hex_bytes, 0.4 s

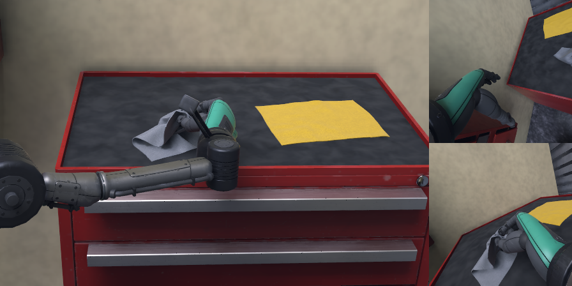R -34 528 1171, -62 35 70, 61 -35 71, 0, tips 15 41 124, 16 57 125, 7 44 69, -10 41 61, -21 40 55. L -342 317 1323, 0 100 0, -65 0 -76, 96, tips 15 12 123, 21 -106 124, 4 -106 125, -13 -107 122, -28 -104 102. Camera 1541, 2 44 90, 100 -3 0

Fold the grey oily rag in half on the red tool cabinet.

7FE7FB803800800800FFF8008008008087F47FF800800800800800800800800800801800800800800800000800800800800800800800800800800800800800800800
